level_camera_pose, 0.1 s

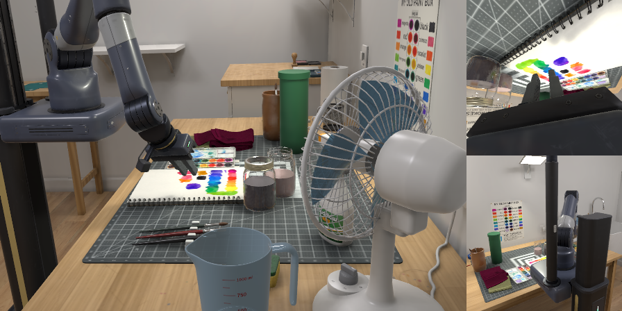R -129 396 1124, 35 79 50, -90 14 41, 19. Base. Camera 488, -1 31 95, 100 4 0
R468599531535579550410514541019 B500500500

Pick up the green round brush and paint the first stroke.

R467599525543578545418514555019
